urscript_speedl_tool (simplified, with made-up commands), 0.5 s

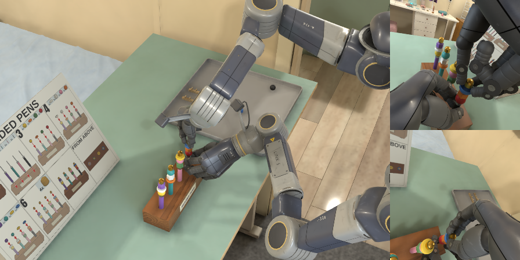R -18 956 941, 0 100 -1, -31 1 95, 7, tips 13 35 125, 24 54 125, 6 60 127, -10 41 61, -22 40 55. L -17 1026 943, -69 58 44, 53 0 85, 5, tips 15 -37 124, 21 -55 125, 4 -58 125, -12 -52 122, -27 -53 109. Base. Camera 1111, 0 70 72, 100 0 0

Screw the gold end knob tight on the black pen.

right: speedl(in_tool([-0.001, 0.000, 0.001, 0.01, -0.03, -1.76]), a=5)
right: rq_move(215)
right: set_thumb([-0.004, -0.021, 0.003])
right: set_index([0.002, 0.012, 0.001])
right: set_middle([0.001, 0.019, 0.005])
right: set_ring([0.000, 0.000, 0.000])
right: set_little([0.000, 0.000, 0.000])
left: speedl(in_tool([0.000, 0.000, 0.000, 0.00, 0.00, 0.00]), a=5)
left: rq_move(255)
left: set_thumb([0.000, 0.000, 0.000])
left: set_index([0.000, 0.000, 0.000])
left: set_middle([0.000, 0.000, 0.000])
left: set_ring([0.000, 0.000, 0.000])
left: set_little([0.000, 0.000, 0.000])
set_base([0.000, 0.000, 0.000])
